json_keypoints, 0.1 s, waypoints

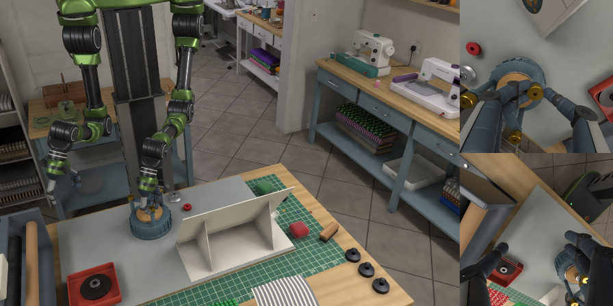R 441 -421 1071, -1 0 -100, -68 73 1, 90, tips 0 -54 146, 12 53 146, -12 53 147. L 581 -143 1003, -1 0 -100, 70 -72 0, 19, tips 0 19 146, 12 -16 147, -12 -17 147. Base. Camera 1696 -336 1971, -76 35 -55, 42 91 0
{"right": {"points": [442.0, -421.5, 1190.9, 478.3, -461.3, 1070.5, 403.8, -380.9, 1071.4], "thumb": [0.0, -54.0, 145.6], "index": [11.5, 52.6, 146.3], "middle": [-11.5, 52.8, 146.7]}, "left": {"points": [582.2, -142.8, 1123.4, 594.8, -156.8, 1003.3, 567.8, -128.9, 1003.5], "thumb": [0.0, 19.3, 145.5], "index": [11.5, -16.2, 146.5], "middle": [-11.5, -17.2, 147.1]}, "base": [0.0, 0.0, 0.000]}

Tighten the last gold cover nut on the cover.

{"right": {"points": [442.4, -421.3, 1190.8, 478.8, -461.2, 1070.3, 404.1, -380.5, 1071.3], "thumb": [0.0, -54.3, 145.6], "index": [11.5, 52.1, 146.1], "middle": [-11.5, 53.1, 146.7]}, "left": {"points": [580.9, -143.8, 1122.5, 586.4, -153.4, 1002.4, 575.4, -133.0, 1002.5], "thumb": [0.0, 16.0, 143.5], "index": [11.5, -12.8, 145.0], "middle": [-11.5, -11.7, 145.0]}, "base": [0.0, -0.2, 0.000]}
